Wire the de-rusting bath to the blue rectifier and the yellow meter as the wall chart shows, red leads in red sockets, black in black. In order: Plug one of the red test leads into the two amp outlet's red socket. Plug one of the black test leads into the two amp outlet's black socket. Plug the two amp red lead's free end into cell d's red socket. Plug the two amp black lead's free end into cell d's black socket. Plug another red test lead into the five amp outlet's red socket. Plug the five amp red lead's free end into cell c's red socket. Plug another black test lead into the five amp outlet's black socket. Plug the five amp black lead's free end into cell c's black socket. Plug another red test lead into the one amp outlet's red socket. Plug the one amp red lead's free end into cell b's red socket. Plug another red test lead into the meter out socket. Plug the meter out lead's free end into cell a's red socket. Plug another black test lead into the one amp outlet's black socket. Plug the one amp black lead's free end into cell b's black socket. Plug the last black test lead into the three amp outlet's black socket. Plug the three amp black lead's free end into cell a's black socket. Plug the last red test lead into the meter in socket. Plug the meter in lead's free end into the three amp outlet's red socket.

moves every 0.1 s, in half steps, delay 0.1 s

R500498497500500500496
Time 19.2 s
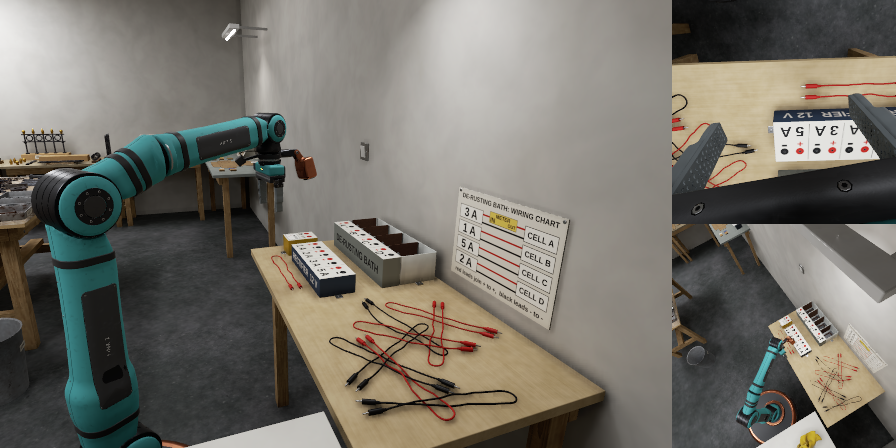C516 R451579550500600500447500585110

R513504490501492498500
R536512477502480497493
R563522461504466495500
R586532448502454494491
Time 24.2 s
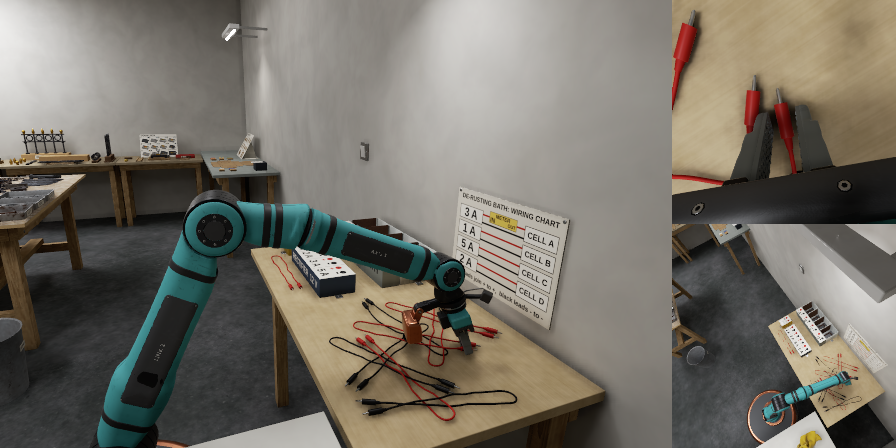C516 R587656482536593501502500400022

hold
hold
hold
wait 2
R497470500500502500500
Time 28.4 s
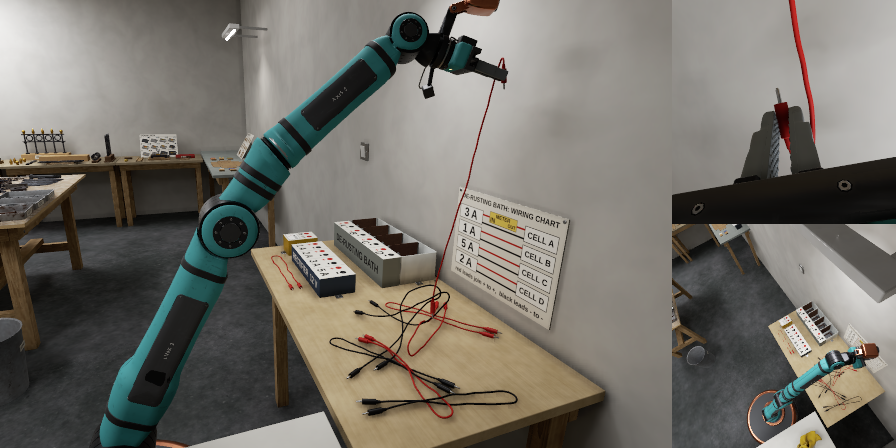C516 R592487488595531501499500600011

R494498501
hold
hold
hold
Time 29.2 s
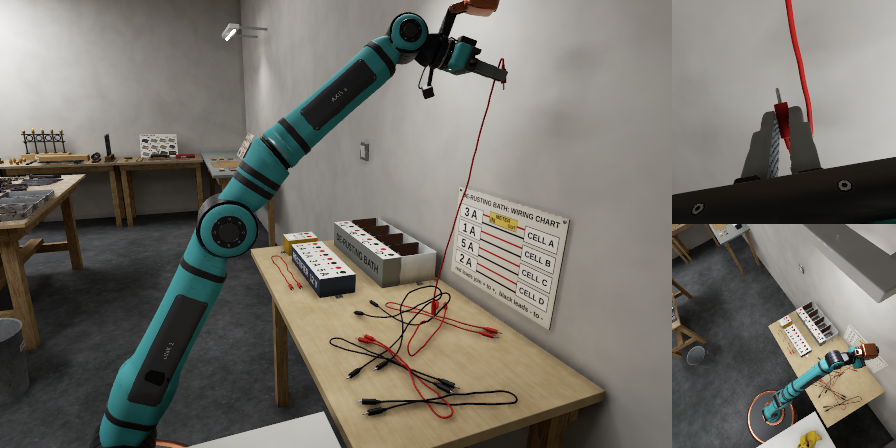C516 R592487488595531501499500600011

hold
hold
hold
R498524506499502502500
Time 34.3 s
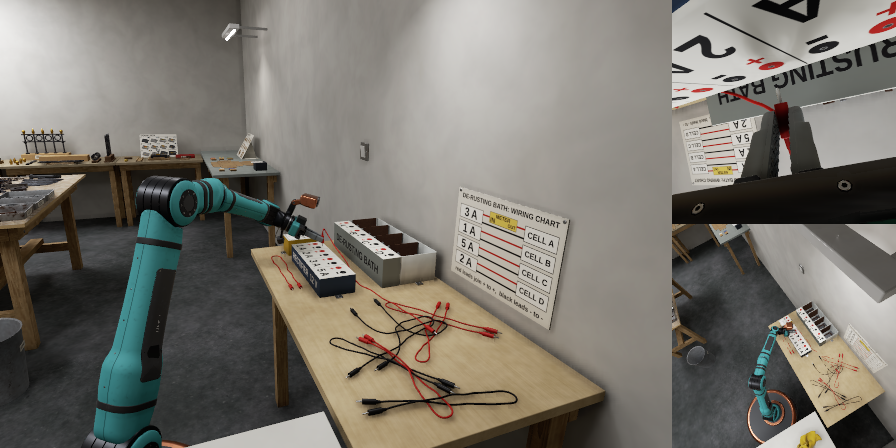C516 R489628621590544500500500600011

R500496497
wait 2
R498504496500498500500
R495512496
R495516496500498497500
R497514498
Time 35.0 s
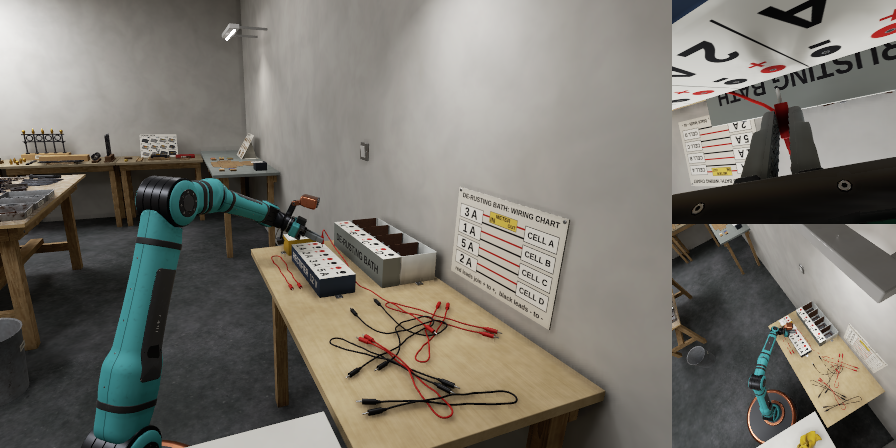C516 R488630621590544501499500600011

R500512497
R500510497
R500508497
R500506497
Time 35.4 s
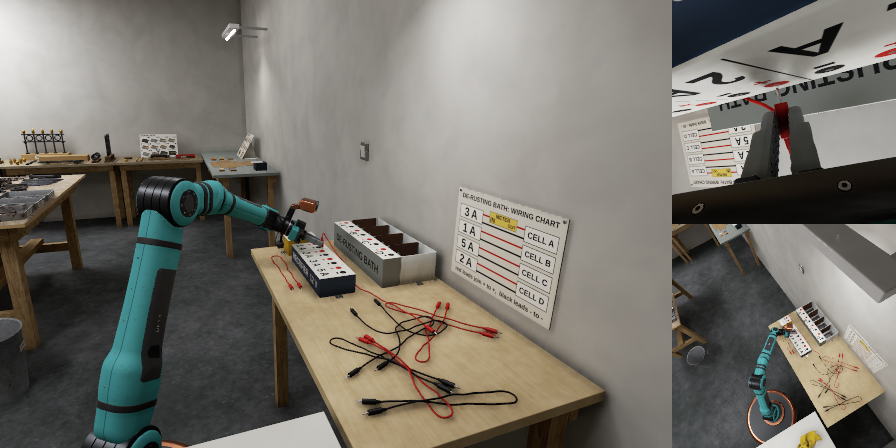C516 R488633621590543501498501600011

hold
hold
R500498497
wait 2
R500504497
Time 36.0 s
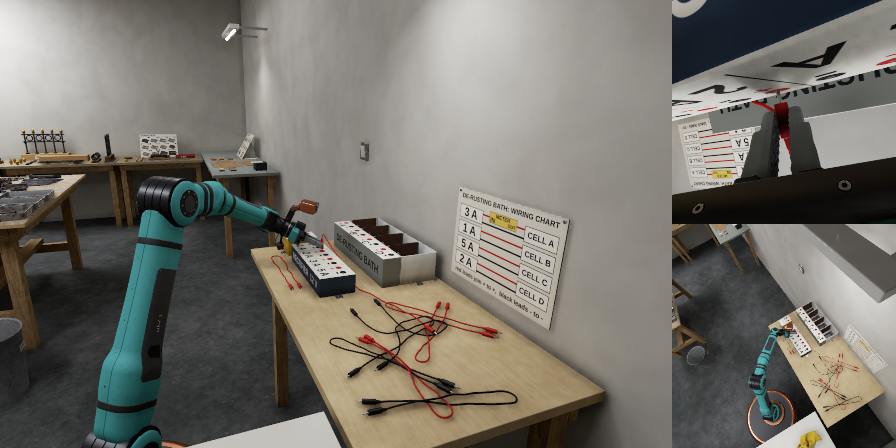C516 R488634621590543501498500600011

R500512497
R500520497
R500526497
R500522497
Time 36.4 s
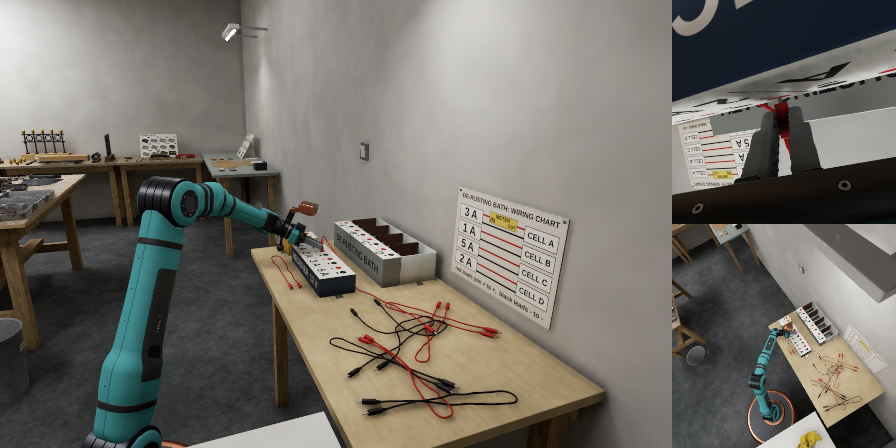C516 R488635621591542502498500600011

R500524497
hold
hold
R500506497
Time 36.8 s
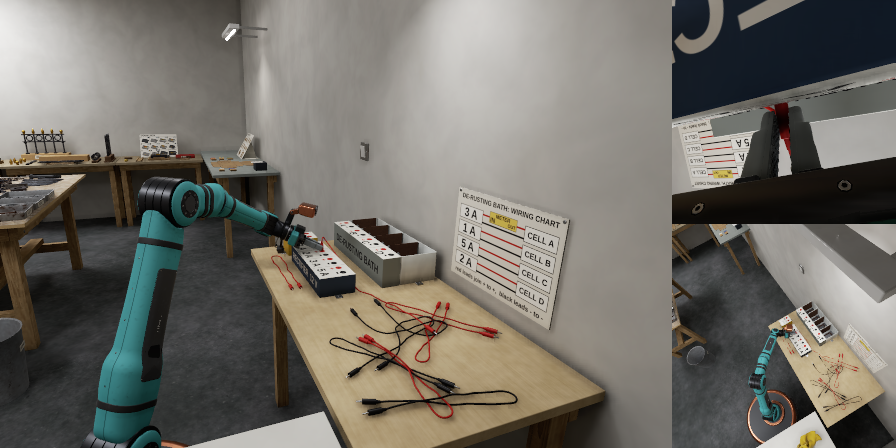C516 R488637621591541502498500600011

R500498497
R500494497
hold
R500492497
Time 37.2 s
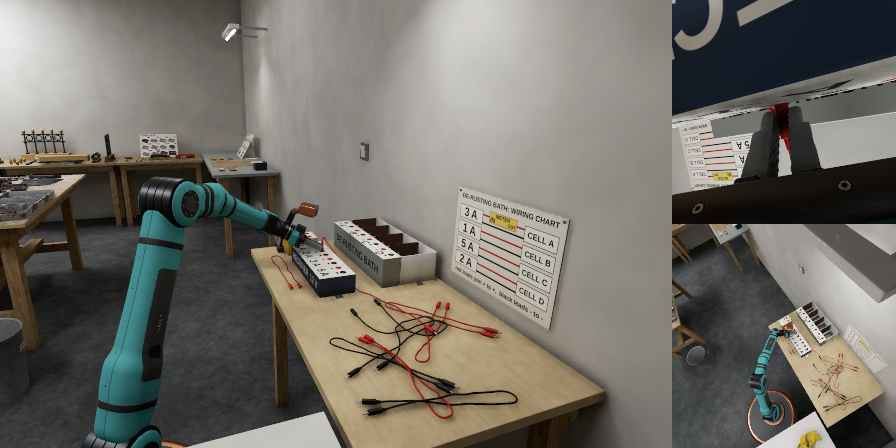C516 R488637621590543501498501600011

hold
hold
R500494497500500500513
R494494498
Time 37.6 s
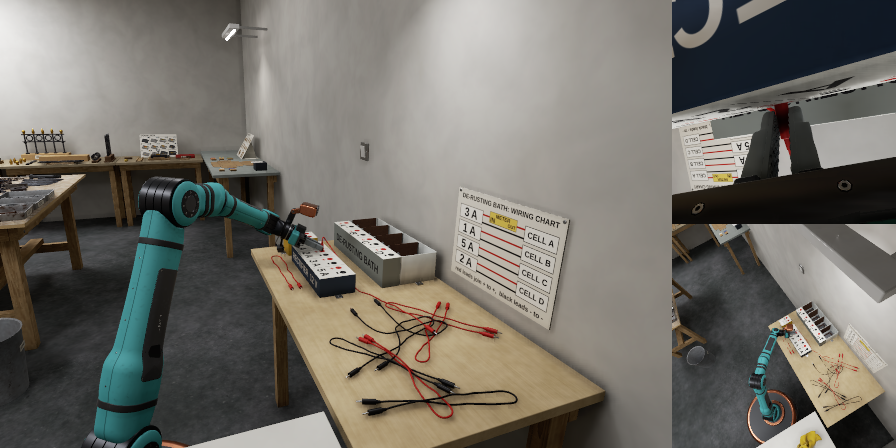C516 R488637621590543501498501600019

R475490496
R454482497503500500500
R441452497509504507500
R442422496518508516500
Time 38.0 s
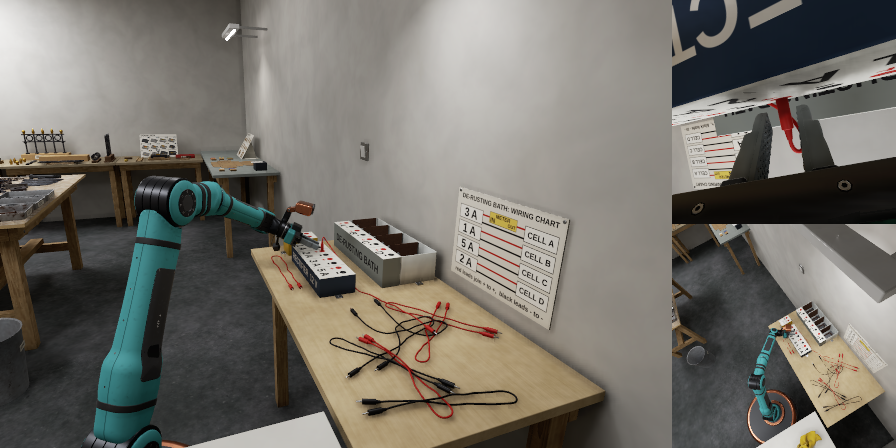C516 R483635621590544501499500600024

R459390491525514527500
R475378480530518536500
R502396446530522546500
R525432406527526554500
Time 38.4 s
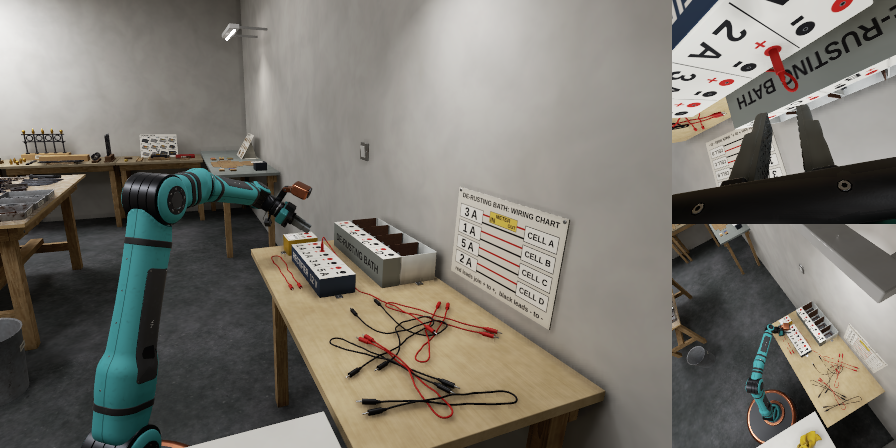C516 R476613617578562502512482598024

R546476376520528553500
R552508368512528550500
R554528365510528546500
R554530365510528546500
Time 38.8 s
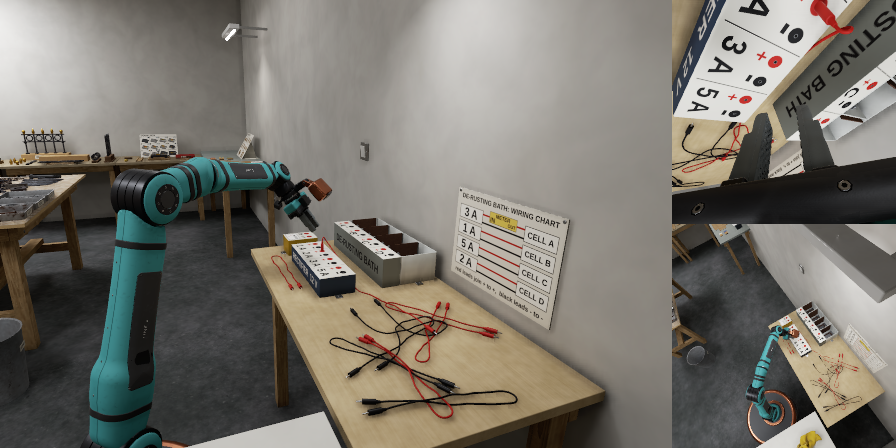C516 R484612597556583498533480592024

R554526365513528545500
R555526368516530545500
R556526369517532543500
R556528369520532543500
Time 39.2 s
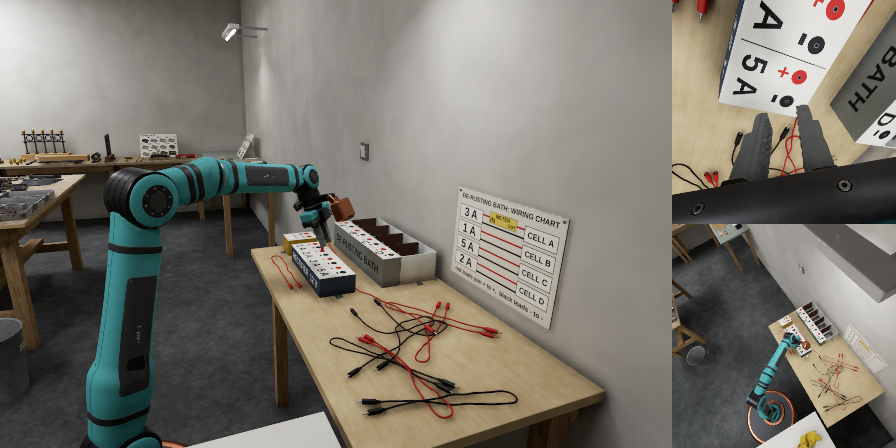C516 R494618572529596499555484582024

R555526370524532541500
R557524372525534540500
R558522373526534538500
R558522376529534538500
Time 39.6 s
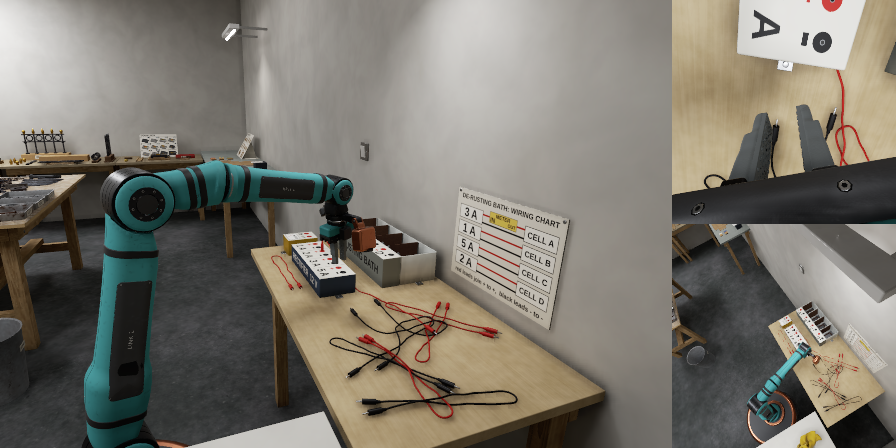C516 R505623548503599511575490566024

R557524377533536536500
R554530385533536533500
R543548415530532526500
R529568449524524518500
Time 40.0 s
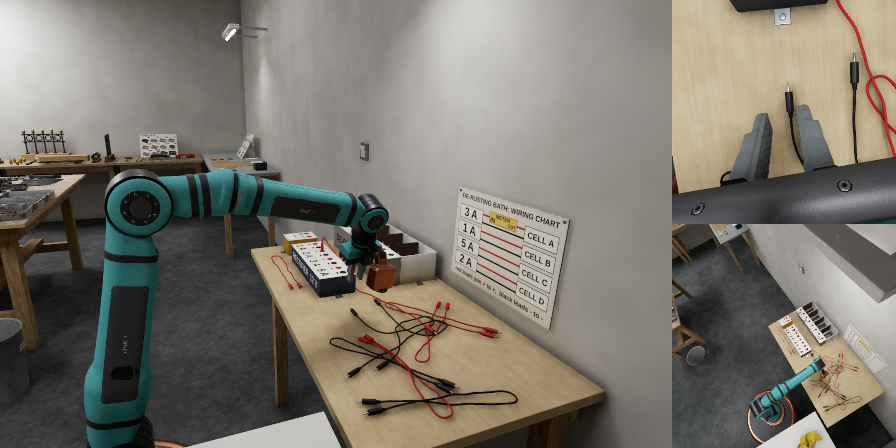C516 R516629526486593533589497545024

R511568483514514511500
R499554504
R494528508
hold
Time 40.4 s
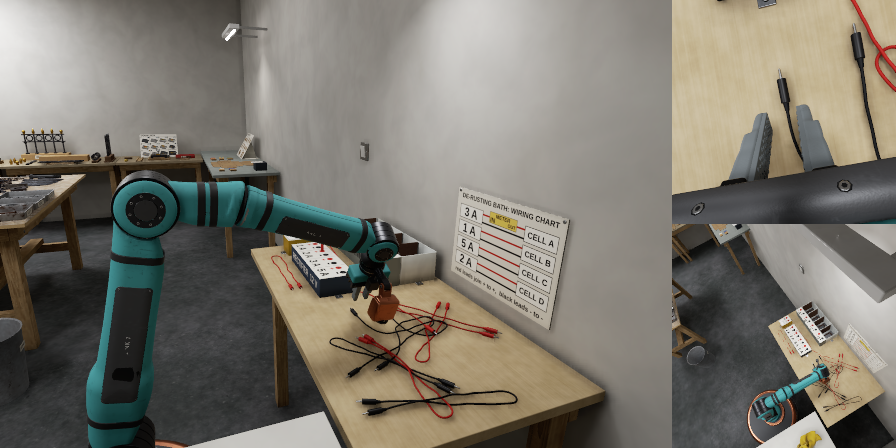C516 R518641523483589543593500538024

R497498500
hold
hold
hold
hold
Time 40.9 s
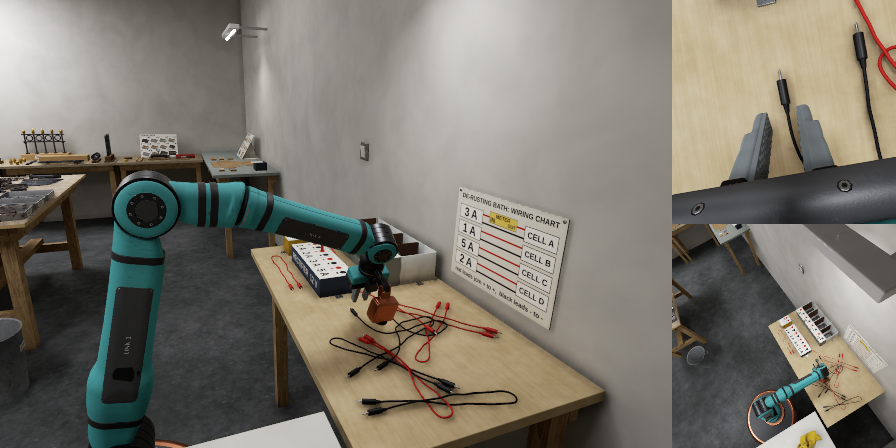C516 R518641523483589543593500538024

R497498500
R496500502
hold
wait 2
R494518511498502499500
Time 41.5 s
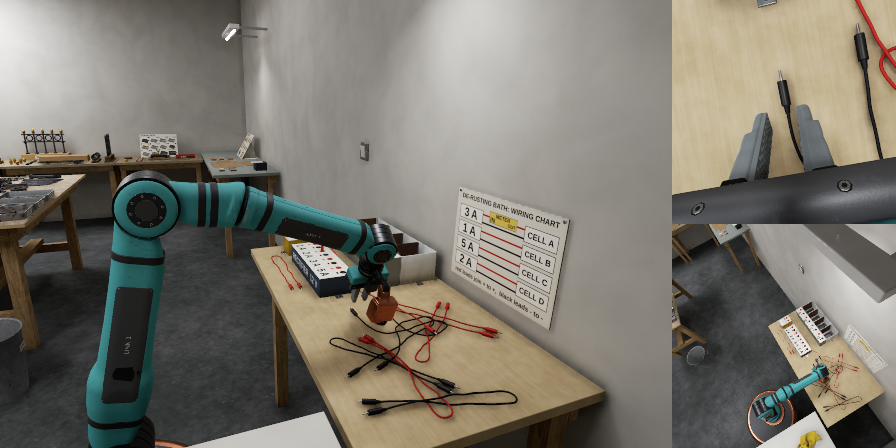C516 R518642524483589543593500538024

R490540520
R486556527
R486556527
R489548524498502499500
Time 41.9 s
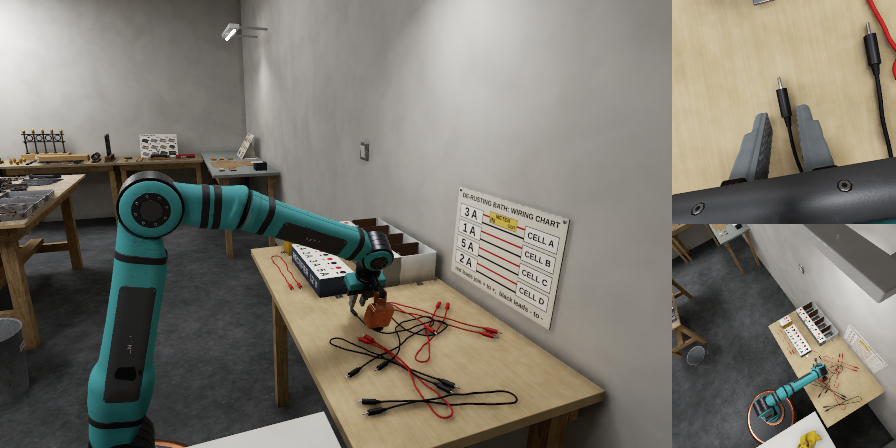C516 R516649527484589542593500537024

R491540518
R494524511
hold
hold
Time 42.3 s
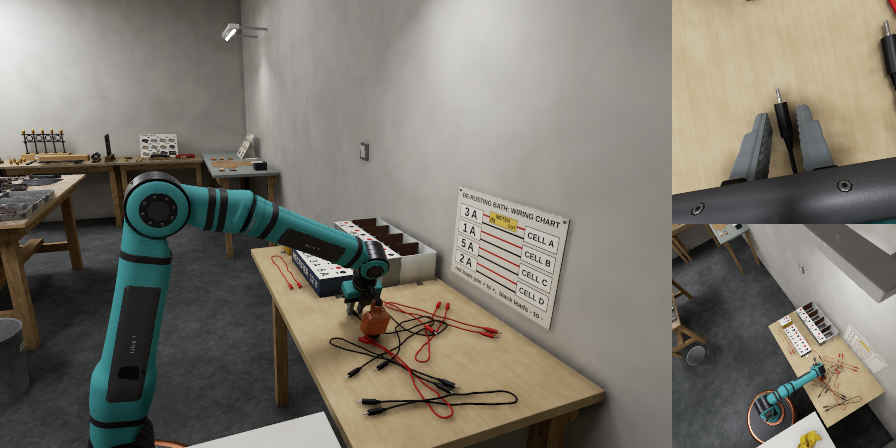C516 R515656531484590541593500536024

R498496499500500500476
hold
hold
hold
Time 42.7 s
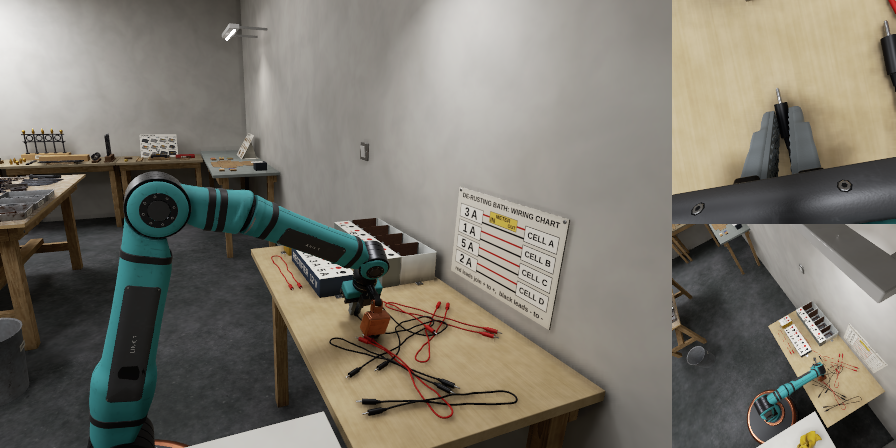C516 R515656531484590541593500536011

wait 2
R500472497
R506444489500498497500
R522416469499498492500
R539406447499498484500
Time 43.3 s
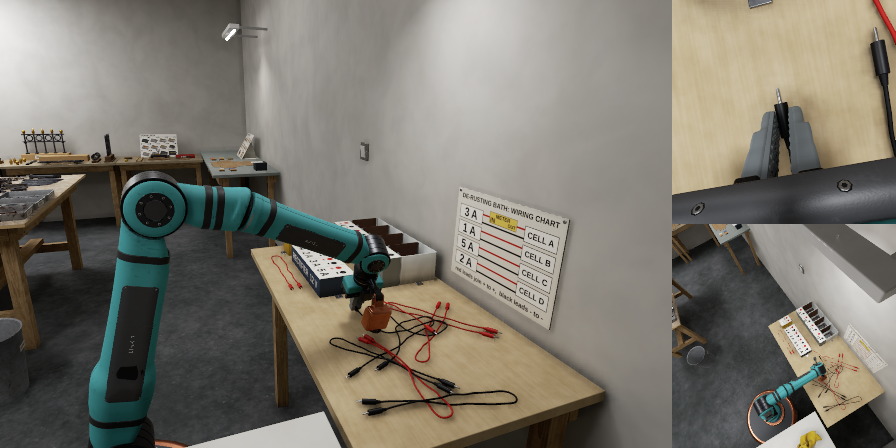C516 R516650529485590541593499537011

R561408421499498479500
R576418402495496474500
R586432389493496469500
R590440385492494468500
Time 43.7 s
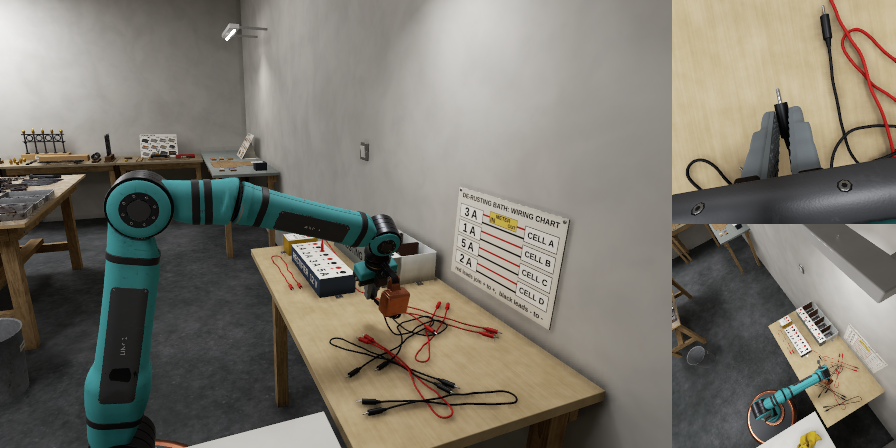C516 R530632512499592539591485539011

R590444380489494469500
R592444381488494470500
R592444381486494469500
R590444380485494471500
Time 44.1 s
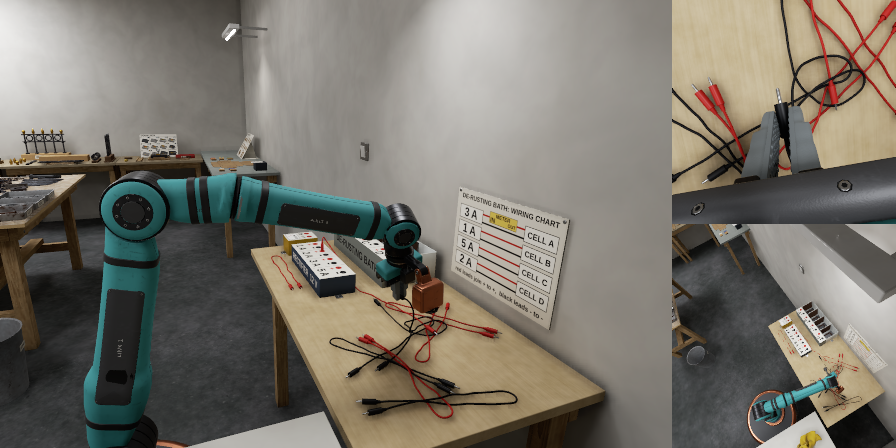C516 R545623492513593534586472544011

R590442380482494471500
R589440382482492471500
R587430388479490468500
R585416394476488466500
